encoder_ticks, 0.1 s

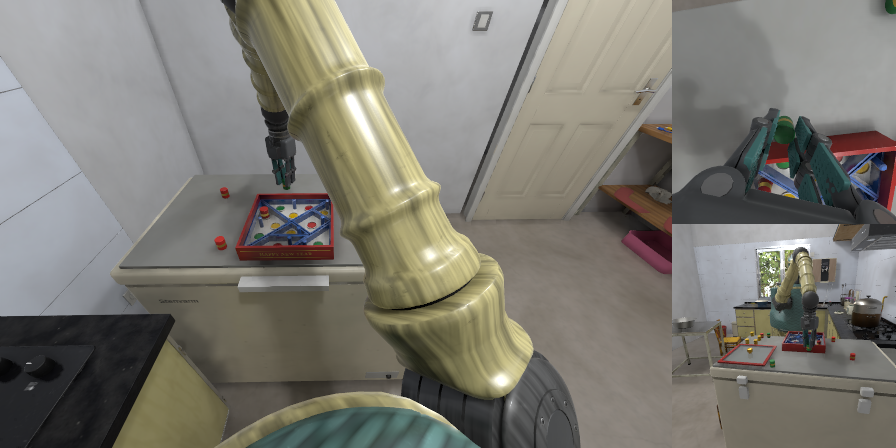R joints 137 2 -24 87 19 -53 35, 805 -455 941, 1 1 -100, -91 -41 -1, 24. Torso joints 528. Base. Head -43 40. Camera 113 -58 1386, 57 -52 -64, -68 -74 0
3604,2073,1771,3038,2266,1442,2443,24,528,0,0,2048,1564,2502

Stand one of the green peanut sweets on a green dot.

3643,2064,1781,3056,2239,1424,2400,22,528,0,0,2048,1564,2502
